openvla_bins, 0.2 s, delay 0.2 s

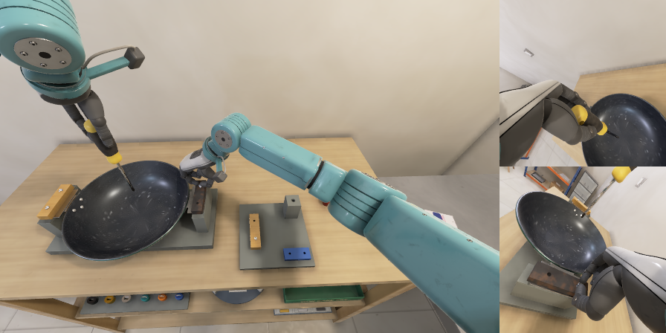R -142 53 578, 0 70 72, -96 -20 20, 0, tips 17 35 106, 19 54 108, 7 44 68. L -291 -59 397, 0 70 72, 81 43 -41, 23, tips 15 -26 124, 23 -64 126, 6 -63 125. Base. Head -3 46. Camera 576, 0 -70 -72

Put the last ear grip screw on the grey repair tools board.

128 125 124 128 128 128 0 128 128 128 128 128 128 128 128 128 128 128 128 128 128 128 20 128 128 128 128 128 128 128 128 128 128 128 128 128 128
